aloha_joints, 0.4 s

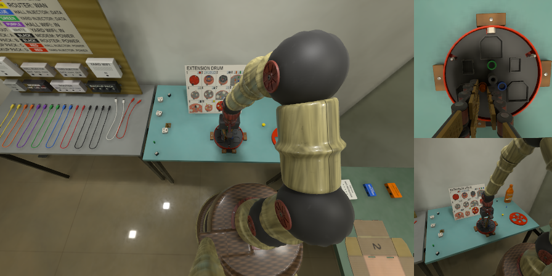R joints -7 4 39 110 -1 26 13, 453 50 46, 0 -1 -100, -9 -100 1, 14. Torso joints 76. Base. Camera 39 187 860, 45 -4 -89, -8 -100 0
[-0.119, 0.072, 0.684, 1.922, -0.012, 0.459, 0.222, 0.10, 0.076, 0.000, 0.000, 0.000]

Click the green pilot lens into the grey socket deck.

[-0.146, 0.033, 0.651, 1.933, -0.011, 0.520, 0.248, 0.10, 0.077, 0.000, 0.000, 0.000]
